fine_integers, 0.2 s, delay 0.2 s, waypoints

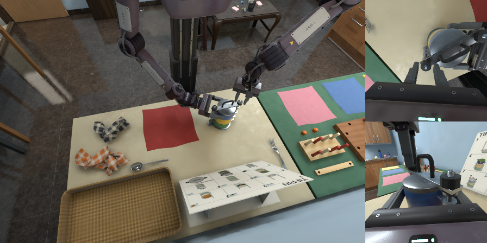R 329 104 120, 52 86 0, 86 -52 0, 95. L 333 176 177, 0 0 -100, -57 -82 0, 33. Base. Camera 762 -223 844, -49 13 -86, 24 97 1
32904,10411,11965,-15952,-9015,-15969,9541,33260,17642,17684,-29960,9371,-22,3326,0,0,0

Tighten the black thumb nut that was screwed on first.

32966,10444,11962,-15863,-9038,-15936,9050,33226,17687,17016,-29624,10415,-11,26,-47,5,-3
